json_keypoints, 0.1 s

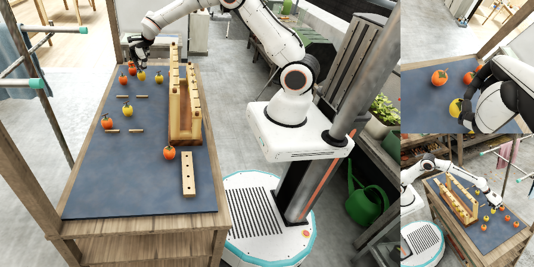R 660 -517 914, 0 0 -100, 53 -85 0, 0, tips 25 55 155, 27 75 157, 9 64 89, -14 60 80, -31 59 73. Base. Camera 536 713 1484, -14 -75 -64, -99 14 6
{"arm": {"points": [659.9, -516.2, 1034.0, 654.4, -508.1, 914.0, 665.0, -525.1, 914.0], "thumb": [24.7, 55.2, 154.7], "index": [27.0, 75.2, 156.9], "middle": [9.4, 63.8, 88.7], "ring": [-13.9, 60.2, 79.8], "little": [-31.0, 59.1, 72.5]}, "base": [0.0, 0.0, 0.000]}

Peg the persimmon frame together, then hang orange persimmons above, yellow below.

{"arm": {"points": [653.7, -489.9, 1048.7, 647.9, -481.8, 928.7, 658.9, -498.6, 928.7], "thumb": [25.6, 61.2, 151.6], "index": [27.2, 70.8, 154.4], "middle": [9.4, 63.8, 88.6], "ring": [-14.1, 60.5, 79.3], "little": [-30.1, 58.6, 72.7]}}
